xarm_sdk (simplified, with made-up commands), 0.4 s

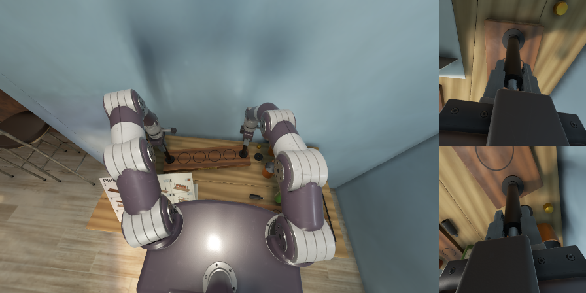R 559 -97 188, 0 0 -100, 99 -14 0, 26. L 473 372 188, 0 1 -100, 100 10 0, 26. Base. Camera 13 7 957, 54 5 -84, 9 -100 0
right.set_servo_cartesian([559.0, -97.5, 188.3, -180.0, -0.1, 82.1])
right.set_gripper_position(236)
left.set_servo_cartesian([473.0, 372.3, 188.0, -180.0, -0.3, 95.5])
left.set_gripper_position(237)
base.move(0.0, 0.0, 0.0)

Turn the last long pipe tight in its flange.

right.set_servo_cartesian([559.0, -97.0, 188.5, -180.1, -0.2, 30.7])
right.set_gripper_position(120)
left.set_servo_cartesian([474.5, 373.2, 188.0, -180.0, 0.5, 44.0])
left.set_gripper_position(120)
